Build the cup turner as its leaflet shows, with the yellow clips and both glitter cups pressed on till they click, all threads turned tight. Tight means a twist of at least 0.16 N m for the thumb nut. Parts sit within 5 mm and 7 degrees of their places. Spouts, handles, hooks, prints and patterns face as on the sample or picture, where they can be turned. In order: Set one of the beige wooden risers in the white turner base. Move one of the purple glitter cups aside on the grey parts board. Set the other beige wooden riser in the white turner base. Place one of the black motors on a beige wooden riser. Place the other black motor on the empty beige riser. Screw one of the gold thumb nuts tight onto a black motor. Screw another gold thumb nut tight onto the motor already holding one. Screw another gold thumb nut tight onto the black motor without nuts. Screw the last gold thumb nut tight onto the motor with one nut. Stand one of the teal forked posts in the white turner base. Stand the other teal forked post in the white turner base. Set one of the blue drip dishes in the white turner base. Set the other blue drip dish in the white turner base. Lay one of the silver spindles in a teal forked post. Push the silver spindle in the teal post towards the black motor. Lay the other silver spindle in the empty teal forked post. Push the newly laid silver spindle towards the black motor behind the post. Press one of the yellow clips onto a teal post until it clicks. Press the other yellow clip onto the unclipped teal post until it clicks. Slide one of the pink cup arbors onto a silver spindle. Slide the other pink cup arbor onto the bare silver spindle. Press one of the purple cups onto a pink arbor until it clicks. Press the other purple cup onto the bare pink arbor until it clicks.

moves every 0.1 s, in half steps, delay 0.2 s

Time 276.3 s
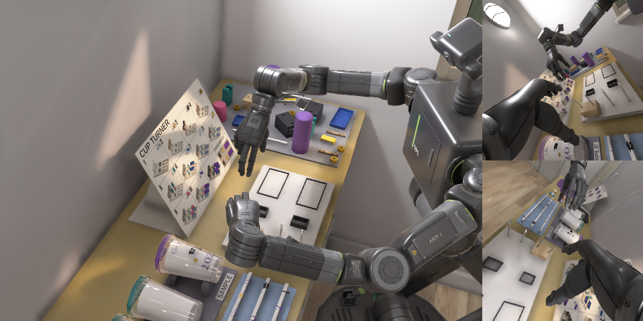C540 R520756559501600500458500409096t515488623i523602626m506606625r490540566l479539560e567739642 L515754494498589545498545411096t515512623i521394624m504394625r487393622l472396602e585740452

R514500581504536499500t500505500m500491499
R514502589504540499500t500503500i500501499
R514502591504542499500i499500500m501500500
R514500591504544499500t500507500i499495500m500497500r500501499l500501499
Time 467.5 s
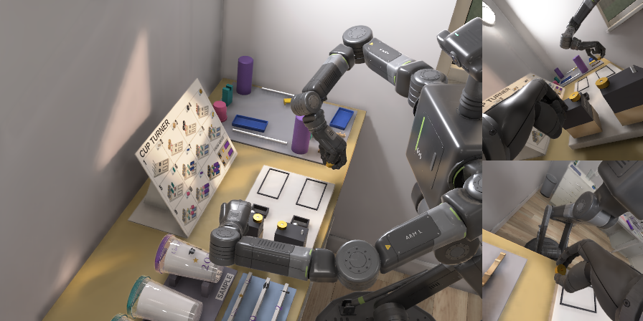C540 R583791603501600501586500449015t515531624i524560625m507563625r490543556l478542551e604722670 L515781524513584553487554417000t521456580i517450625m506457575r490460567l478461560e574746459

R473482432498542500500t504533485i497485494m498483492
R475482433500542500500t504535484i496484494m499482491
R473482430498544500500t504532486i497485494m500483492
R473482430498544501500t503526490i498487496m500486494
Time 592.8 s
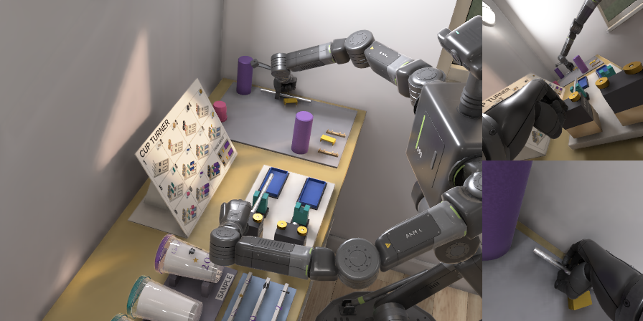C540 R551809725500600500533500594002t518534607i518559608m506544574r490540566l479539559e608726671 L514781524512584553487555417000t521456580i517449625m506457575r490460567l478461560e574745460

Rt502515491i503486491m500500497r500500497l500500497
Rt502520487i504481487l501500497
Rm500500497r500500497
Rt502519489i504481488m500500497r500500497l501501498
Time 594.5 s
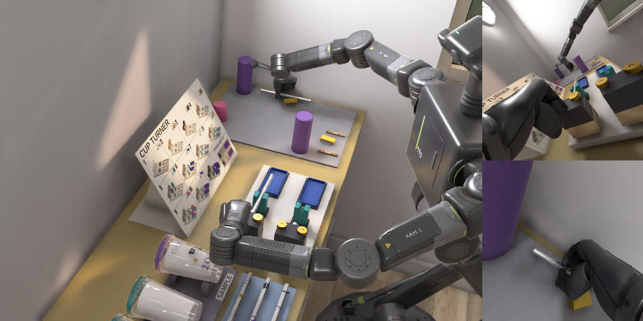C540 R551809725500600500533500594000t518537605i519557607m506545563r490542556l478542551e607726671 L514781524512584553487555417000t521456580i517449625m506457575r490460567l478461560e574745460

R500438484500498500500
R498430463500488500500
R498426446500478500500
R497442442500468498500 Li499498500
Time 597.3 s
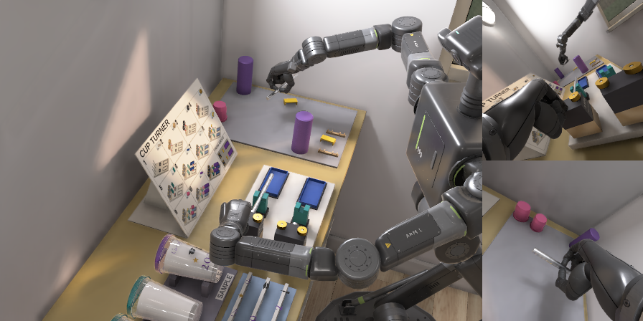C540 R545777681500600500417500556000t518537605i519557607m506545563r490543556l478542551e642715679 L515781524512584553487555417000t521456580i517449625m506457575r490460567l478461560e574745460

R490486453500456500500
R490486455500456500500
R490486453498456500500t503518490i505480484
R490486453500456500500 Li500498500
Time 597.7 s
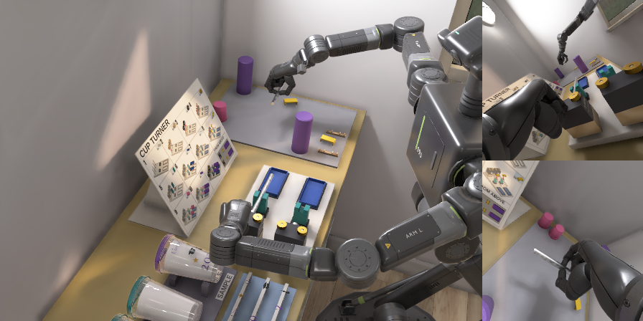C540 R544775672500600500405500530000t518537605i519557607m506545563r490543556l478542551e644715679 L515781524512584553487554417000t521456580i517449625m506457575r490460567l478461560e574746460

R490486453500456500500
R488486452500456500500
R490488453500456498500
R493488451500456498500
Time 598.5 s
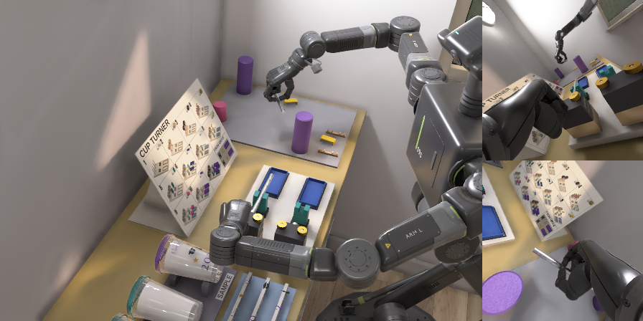C540 R542770655500600500404500473000t518537605i519557607m506545563r490543556l478542551e640715679 L515781524512584553487554417000t521456580i517449625m506457575r490460567l478461560e574746460

R502494445500456500500
R505496444500456498500
R507496442500456498500
R509498443500456500500
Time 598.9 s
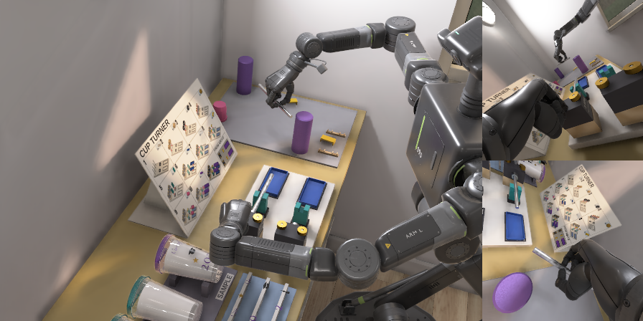C540 R542769645500600500416500446000t518537605i519557607m506545563r490543556l478542551e636715679 L515781524512584553487554417000t521456580i517449625m506457575r490460567l478461560e574746460

R509498443498456500500
R511500443498458500500
R510498441500458500500
R512500441500458500500
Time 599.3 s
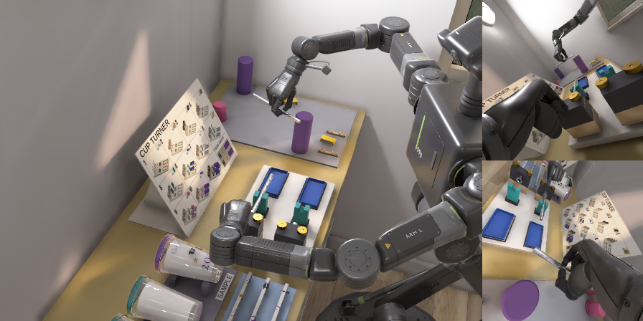C540 R544769634500600500435500424000t518537605i519557607m506545563r490543556l478542551e631716678 L515781524512584553487554417000t521456580i517449625m506457575r490460567l478461560e574746460

R510498441500456498500 Li500498500
R509500443500456498500
R509500443500456500500e455498492
R512500441500456500500e455494490
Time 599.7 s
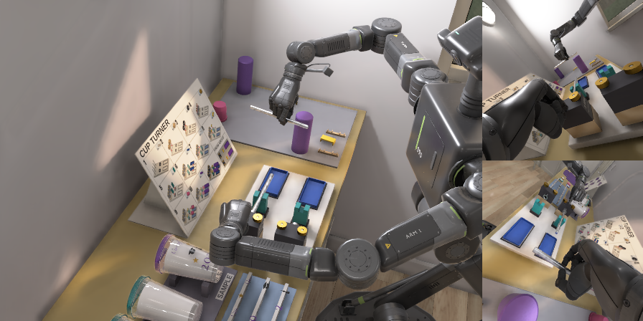C540 R547769623500600500459500409000t518537605i519557607m506545563r490543556l478542551e625716677 L515781524512584553487554417000t521456580i517449625m506457575r490460567l478461560e574746460

R511500443500456500500
R512502441500456498500
R511502443500456500500
R511502443498458500500t503518491
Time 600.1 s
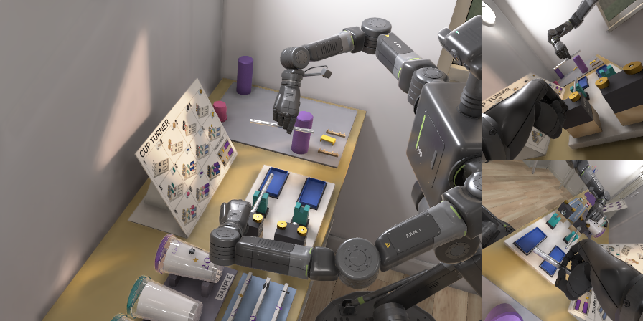C540 R549769612500600500487500401000t518537605i519557607m506545563r490543556l478542551e616716675 L514781524512584553487555417000t521456580i517449625m506457575r490460567l478461560e574745460

R511502443500456500500
R511504443500456498500
R511504443500456500500
R513506443500458500500 Li499499500
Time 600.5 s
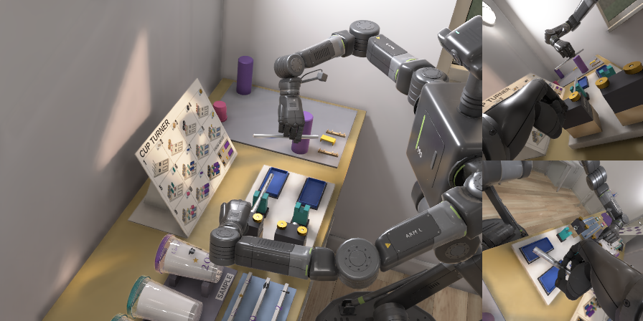C540 R552769602500600500516500401000t519536606i519556607m506545563r490543556l478542551e607717672 L514781524513584553487555417000t521456580i517449625m506457575r490460567l478461560e574745460

R513506443500458500500e444500467
R513504443500456500500e441498462
R511504445500456500500
R513506445500456500500
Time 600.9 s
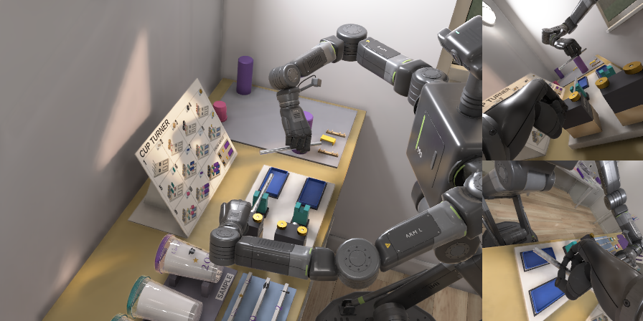C540 R555771591500600500543500410000t519536606i519556607m506545563r490543556l478542551e596718666 L514781524513584553487555417000t521456580i517449625m506457575r490460567l478461560e574745460

R513506443500458500500
R513506443500458500500
R513506443500456498500
R511506445500456498500e446502440
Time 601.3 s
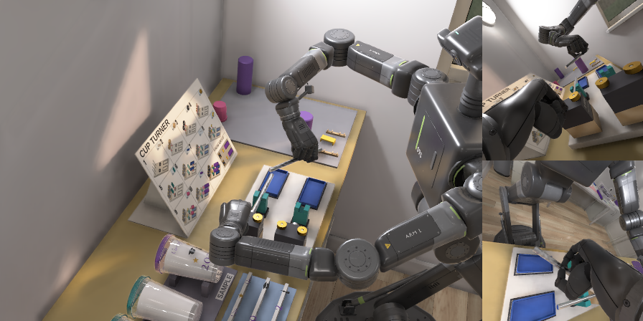C540 R557772580499600500567501426000t519536606i519556607m506545563r490543556l478542551e585719658 L514781524513584553487555417000t521456580i517449625m506457575r490460567l478461560e574745460

R511508445500458500500e450502439
R512514447500460500500e454504440
R510534455500464500500e462518444
R509552463500470500500e470524452
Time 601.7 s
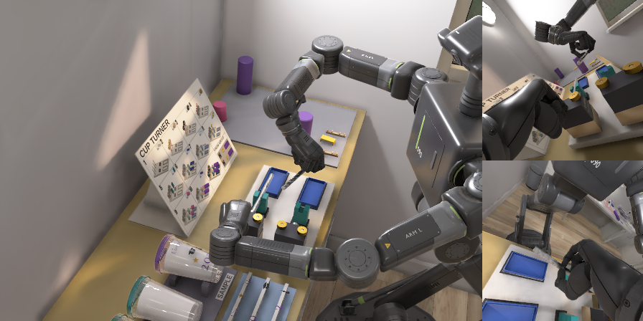C540 R560773570500600500585500448000t519536606i519556607m506545563r490543556l478542551e575719647 L514781524513584553487555417000t521456580i517449625m506457575r490460567l478461560e574745460

R506558475500480500500
R504552484498486500500
R502532492
R500514498
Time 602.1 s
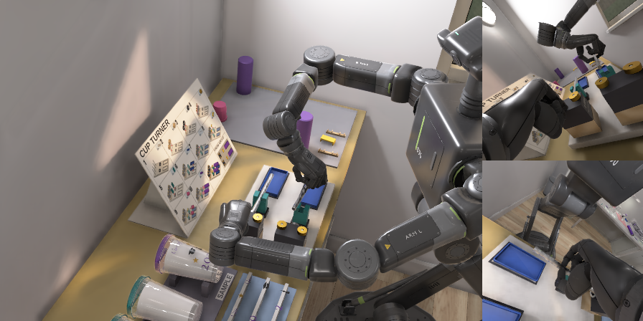C540 R562783563500600501593500464000t519536606i519556607m506545563r490543556l478542551e569723637 L514781524513584553487555417000t521456580i517449625m506457575r490460567l478461560e574746460

hold
Li500500499
hold
R498500501504498499500
R498502500509496498500
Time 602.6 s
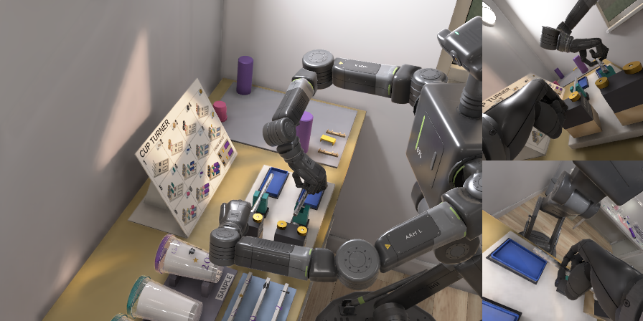C540 R562786562500600500594500466000t519536606i519556607m506545563r490543556l478542551e568726635 L514781524513584553487555417000t521456580i517449625m506457575r490460567l478461560e574746460

R498506500513494495500
R500508500516492493500
R500510500513494495500
R499510498509496498500
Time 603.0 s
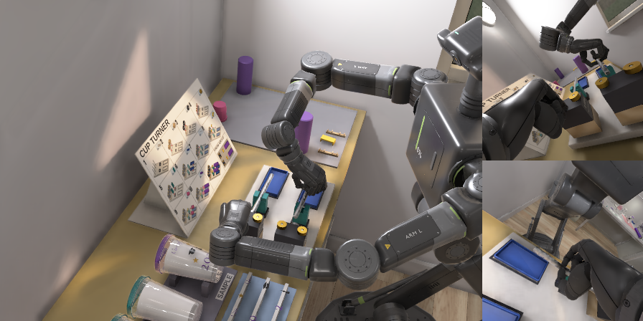C540 R562787562502600506595500469000t519536606i519556607m506545563r490543556l478542551e567726633 L514781524513584553487555417000t521456580i517449625m506457575r490460567l478461560e574746460

R499510498504498499500 Li500500499
R499512498502500499500
R499512498
R495508495t501518490i505480483
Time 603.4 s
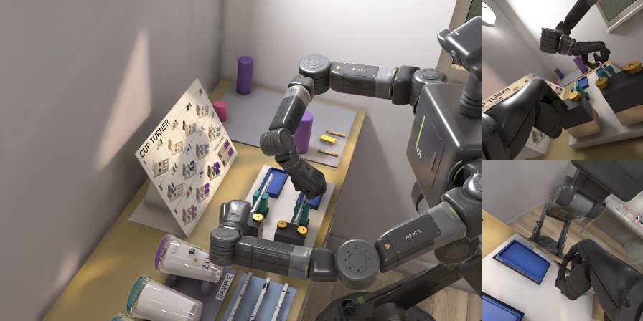C540 R562789562504599512596500471000t519536606i519556607m506545563r490543556l478542551e565727628 L514781524513584553487555417000t521456580i517449625m506457575r490460567l478461560e574746460

R496502491
R494500488
R496500489
R496502493498500500500
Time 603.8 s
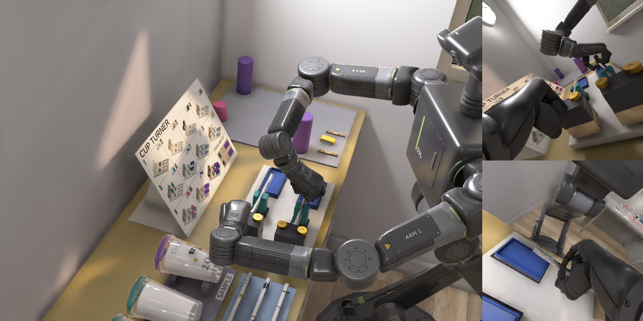C540 R561790561504599512596500471000t519536606i519556607m506545563r490543556l478542551e564728627 L514781524513584553487555417000t521456580i517449625m506457575r490460567l478461560e574746460

R497502497496500501500 Li500501499
R499502498
R499504496495500503500
R497506495495500503500
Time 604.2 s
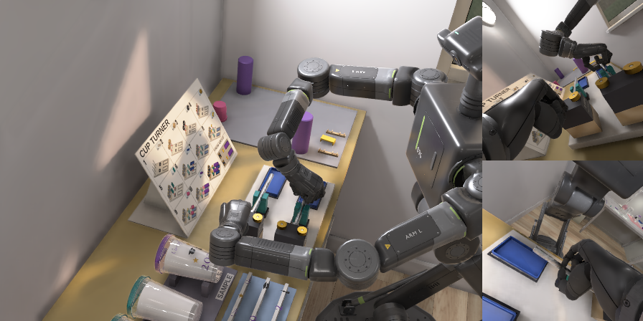C540 R561791560504599511596499471000t519536606i519556607m506545563r490543556l478542551e564728626 L514781524513584553487555417000t521456580i517449625m506457575r490460567l478461560e574746460

R496504493493500503500
R496502491
R496498489e496494491 Li500500499
R495496487 Li500499500
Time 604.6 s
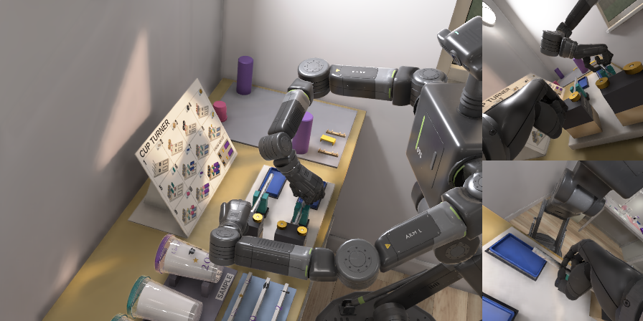C540 R561792559502600507596500471000t519536606i519556607m506545563r490543556l478542551e565729627 L514781525513584553487555417000t521456580i517450625m506457575r490460567l478461560e574746460

R493496486
R491498484
R492498482
R500498500
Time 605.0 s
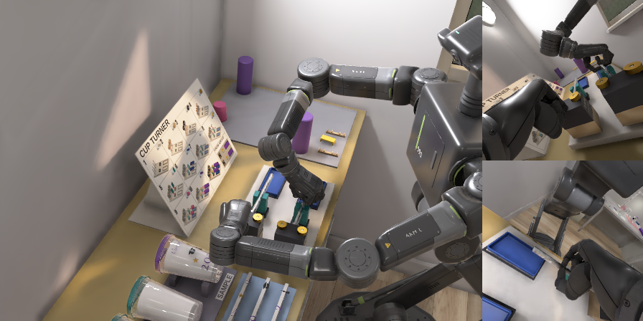C540 R560791558502600507596500471000t519536606i519556607m506545563r490543556l478542551e564728626 L514781525513584553487555417000t521456580i517450625m506457575r490460567l478461560e574745460

hold
hold
hold
L503526503
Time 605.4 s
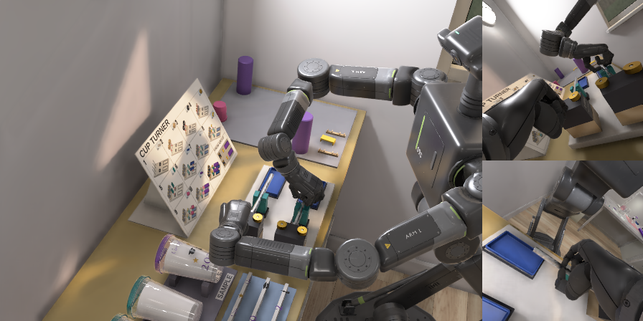C540 R560791557502600507596500471000t519536606i519556607m506545563r490543556l478542551e564728626 L514781524513584553487555417000t521456580i517449625m506457575r490460567l478461560e574745460

hold
Rt501512495i503486490
Rt500503499i501496498
Rt500499500i500501500
R499498504t500499500
Rt500498500i499502500 Li500501499
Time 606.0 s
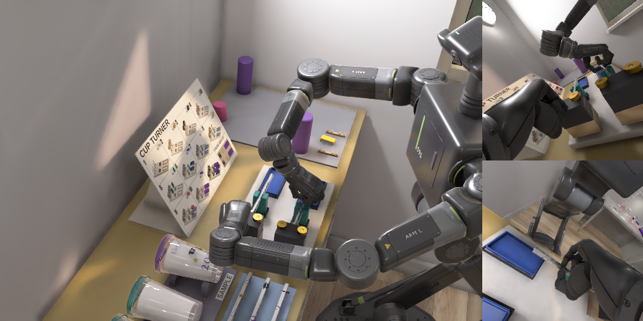C540 R560791557502600507596500471001t518535606i519557607m506545563r490543556l478542551e564728626 L514781524513584553487555417000t521456580i517449626m506457575r490460567l478461560e574745460

Rt500498499i499502499
Rt500495499i499506499m500499503r500499502l500499501
Rt499496500i499505500m500499506r500500504l500498504
R500500500t499498501m500500507r500499505l500499503 Li500501499
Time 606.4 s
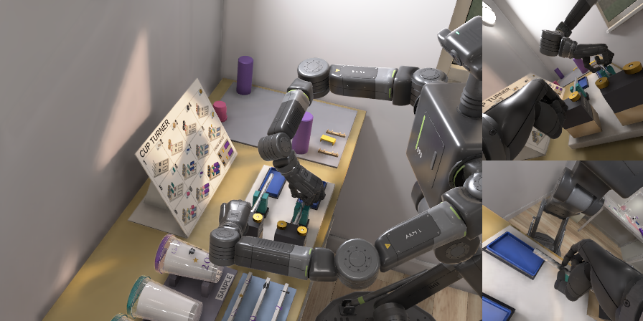C540 R560791558502600507596500471004t518533606i518559607m506545563r490543556l478542551e564728626 L514781524513584553487555417000t521456580i517449625m506457575r490460567l478461560e574745460

Rm500500506r500499503l501499505
R501500506m500500505r500497504l501499504
R507500522r500498504l501499504
R515500542m500500502
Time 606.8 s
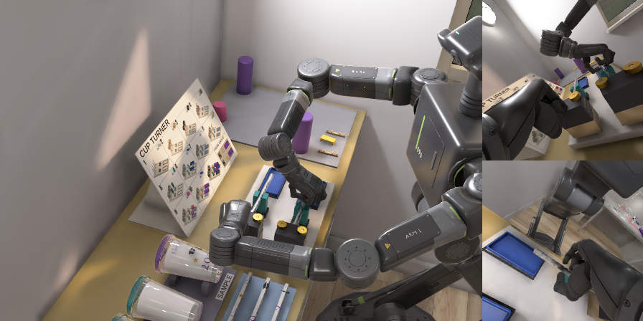C540 R560791558502600507596500471009t517530607i518564607m506544571r490542561l478540556e564728626 L514781524513584553487555417000t521456580i517449625m506457575r490460567l478461560e574745460

R524500565m500500502r500500502
R529498580r500500502l500500501
R529498589e542488575
R519500578e537486562
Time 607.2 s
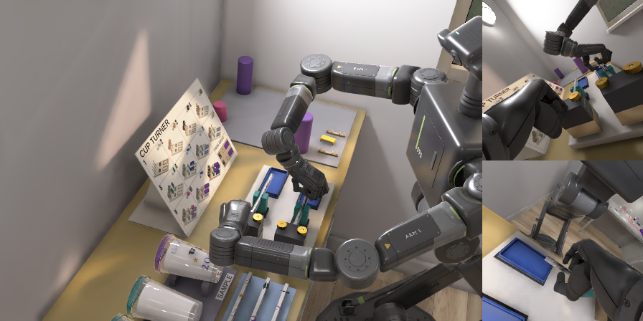C540 R563791566502600507596500471009t517530607i518564608m506543574r490540565l479539559e567728632 L514781524513584553487555417000t521456580i517449625m506457575r490460567l478461560e574745460

R494500552
R478500524
R476498507
hold
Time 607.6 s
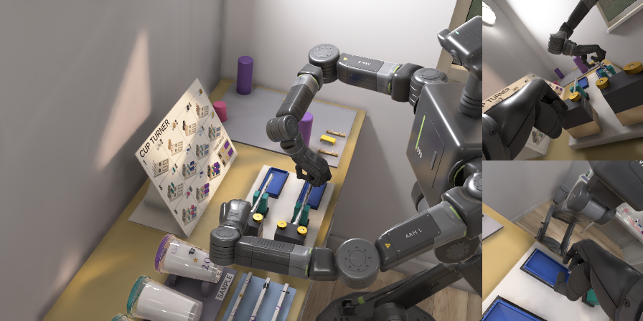C540 R565791579502600507596500471009t517530607i518564608m506543574r490540566l478539560e574726645 L514781525513584553487555417000t521456580i517450625m506457575r490460567l478461560e574745460

R498500500
hold
Li499500499
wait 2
R499500498 Li499499500
hold
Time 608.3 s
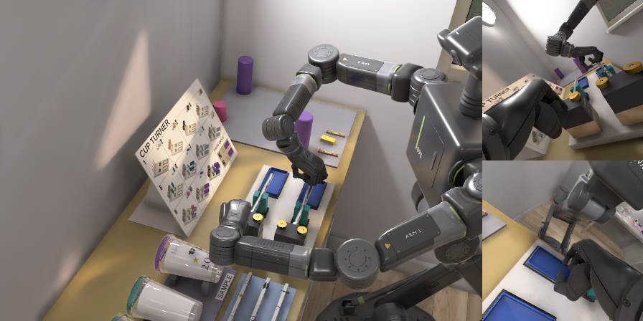C540 R564791580502600507596500471009t517530607i518564608m506543574r490540566l478539560e574726644 L514781525513584553487555417000t521456580i517450625m506457575r490460567l478461560e574745460

hold
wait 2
R499498498
R497498493
R494500488
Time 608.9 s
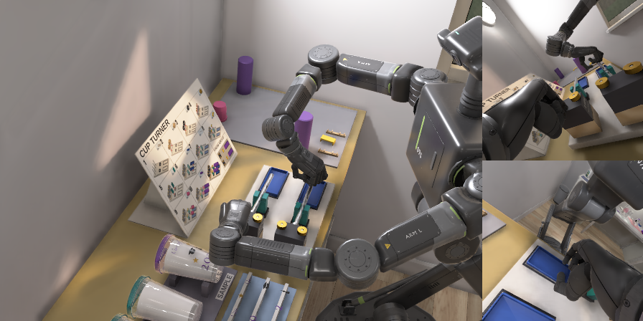C540 R563791579502600507596500471009t517530607i518564608m506543574r490540566l478539560e574726644 L514781524513584553487555417000t521456580i517449625m506457575r490460567l478461560e574745460

R495500487
R495500487
R494498488
R493500488
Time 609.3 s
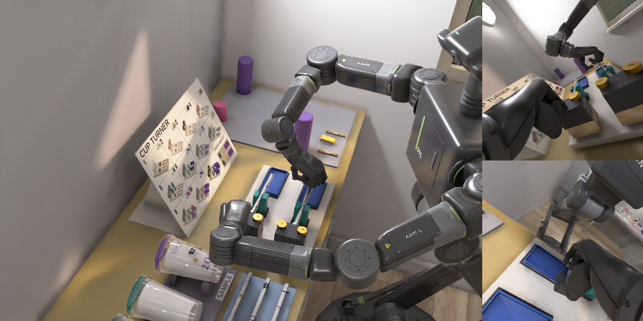C540 R563791577502600507596500471009t517530607i518564608m506543574r490540566l478539560e573727642 L514781524513584553487555417000t521456580i517449625m506457575r490460567l478461560e574745460

R493500484500500500500
R492498480
R491498477i499500501
R489498475
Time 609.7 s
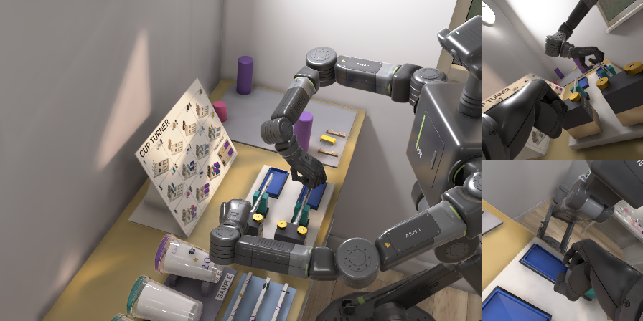C540 R563791577503600507596500472009t517530607i518564607m506543574r490540566l478539560e572727641 L514781525513584553487554417000t521456580i517451625m506457575r490460567l478461560e574745460

R489498475 Li499497500
R489498475i499501501
R489498475
R488498473 Li499497500
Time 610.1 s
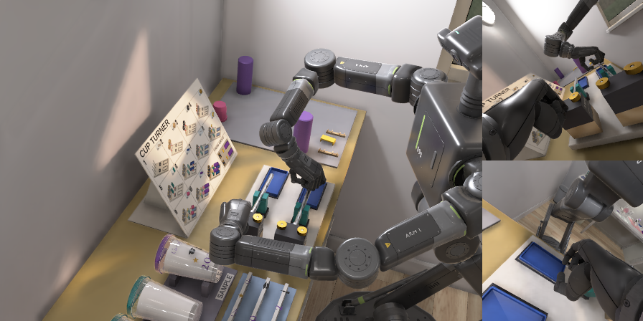C540 R562791574503600508596500472008t517530607i518563608m506543574r490540566l478539560e570727639 L514781525512584553487554417000t521456580i517450625m506457575r490460567l478461560e574745460

R497500497500500500500 Li499496500
R499498498500502500500i498502501
Li499495501
Ri498501501
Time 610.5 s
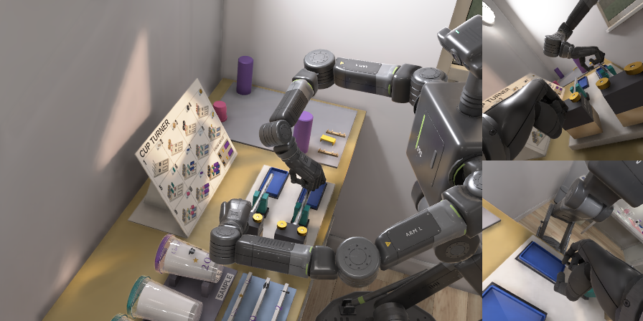C540 R562791574503600507596499473008t517530607i518564608m506543574r490540566l478539560e570728638 L514781525512584553487554417000t521456580i517450625m506457575r490460567l478461560e574745460

Li499498500
hold
Li499498500
R499498498500504502500i498501500 Li499498500
